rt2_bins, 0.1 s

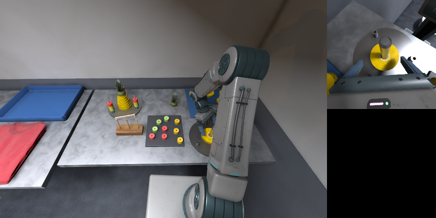R 442 -102 64, -40 -40 -83, -70 71 0, 110. Base. Camera 2 153 715, 67 3 -75, 4 -100 0

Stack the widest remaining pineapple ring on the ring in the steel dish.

0 139 130 129 128 128 143 0 128 128 128
